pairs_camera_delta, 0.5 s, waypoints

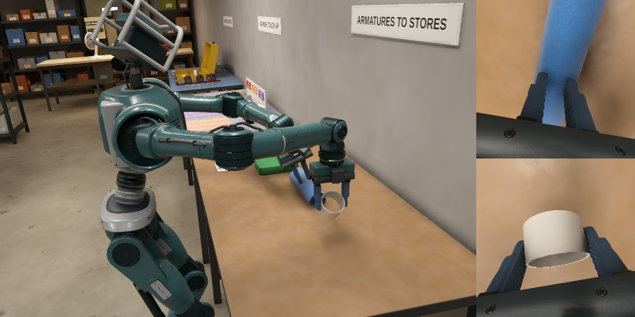R 256 124 1098, 6 94 32, 98 -12 15, 65. L 227 67 1382, 40 83 38, -90 44 -1, 21. Base. Camera 633, -6 -93 -36

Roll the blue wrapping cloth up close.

R: position x=+19 y=-23 z=+63 rotation rx=+22.1 ry=-2.8 rz=+2.9 grip=-4 | L: position x=+51 y=-13 z=+5 rotation rx=-0.1 ry=+0.0 rz=+0.1 grip=-1 | base forward=+0 left=+0 turn_left=+0.0
